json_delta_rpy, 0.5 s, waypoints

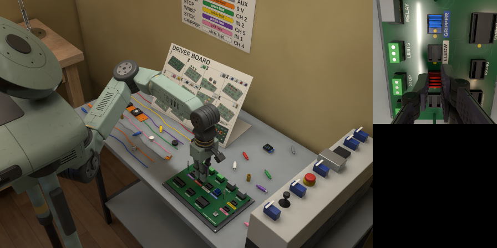R 563 -226 65, 0 -1 -100, -100 0 0, 14. Base. Camera -54 -832 995, 51 58 -63, 74 -67 0

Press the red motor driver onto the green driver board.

{"arm": {"position": {"x": 0.0, "y": 4.7, "z": -6.9}, "rotation": {"roll": 0.3, "pitch": -0.4, "yaw": 0.0}, "grip": 0.05}, "base": {"forward": 0.1, "left": 0.0, "turn_left": 0.0}}
